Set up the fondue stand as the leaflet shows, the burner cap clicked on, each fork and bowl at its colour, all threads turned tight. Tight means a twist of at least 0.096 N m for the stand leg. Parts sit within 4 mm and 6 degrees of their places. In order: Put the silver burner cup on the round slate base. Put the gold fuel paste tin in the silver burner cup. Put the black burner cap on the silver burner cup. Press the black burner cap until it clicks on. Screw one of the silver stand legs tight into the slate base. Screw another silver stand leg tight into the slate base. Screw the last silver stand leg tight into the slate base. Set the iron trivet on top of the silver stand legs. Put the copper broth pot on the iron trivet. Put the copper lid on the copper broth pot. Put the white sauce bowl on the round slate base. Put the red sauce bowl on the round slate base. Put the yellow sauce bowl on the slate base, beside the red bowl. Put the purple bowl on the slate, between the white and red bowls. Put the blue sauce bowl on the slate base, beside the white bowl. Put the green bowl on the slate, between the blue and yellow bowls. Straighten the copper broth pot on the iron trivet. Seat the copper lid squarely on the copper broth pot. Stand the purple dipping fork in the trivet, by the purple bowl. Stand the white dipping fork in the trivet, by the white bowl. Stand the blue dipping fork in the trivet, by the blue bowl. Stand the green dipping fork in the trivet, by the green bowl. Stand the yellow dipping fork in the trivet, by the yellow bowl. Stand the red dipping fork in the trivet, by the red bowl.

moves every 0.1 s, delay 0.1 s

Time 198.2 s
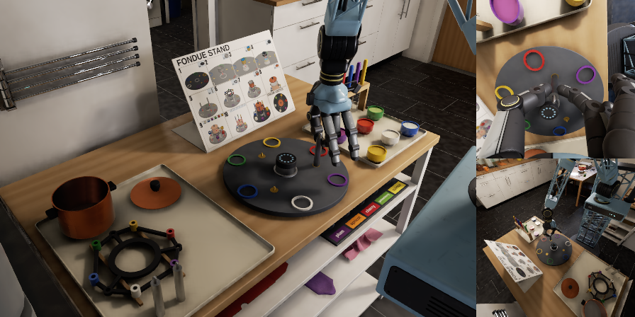C535 R562652497500600500540500408008t500481675i530604671m500512676r470608670e564483440

Rt500525488i500491504r500499500
Rt500523490i500494503m500470484r500505497
Rt500510496i500500499m500486494r500505497
Rt500499500i500506498m500499500r500503498
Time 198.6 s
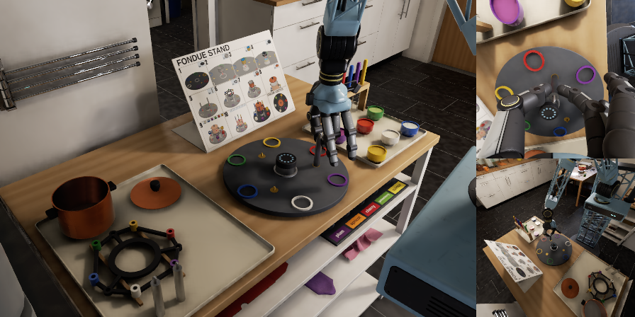C535 R562652497500600500540500408009t500481675i530597675m500512676r470605672e564483440

Rm500501500
hold
Rt500500499m500501499r500498502
R499500499500498501500t500499500i500502498m500502500r500501500
R499494499500494500500t500495499i500506496m500508500r500506496
